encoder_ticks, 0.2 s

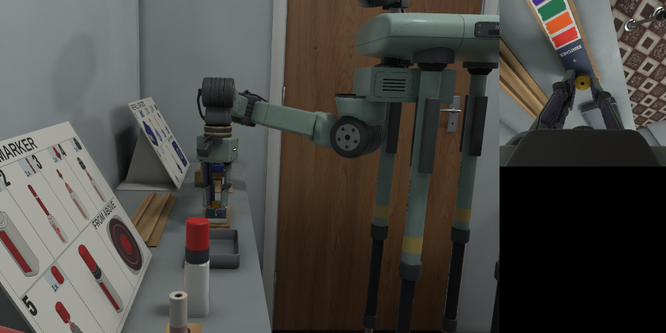R joints 37 96 -76 124 103 -99 -162, 579 164 73, 0 0 -100, -94 34 0, 26. Torso joints 573. Base. Camera 490 1203 359, 1 -98 -20, -100 -2 3
2472,3138,1188,3454,3217,924,200,26,573,0,0,2048

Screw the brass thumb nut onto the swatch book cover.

2470,3133,1189,3453,3213,921,169,14,573,0,0,2048
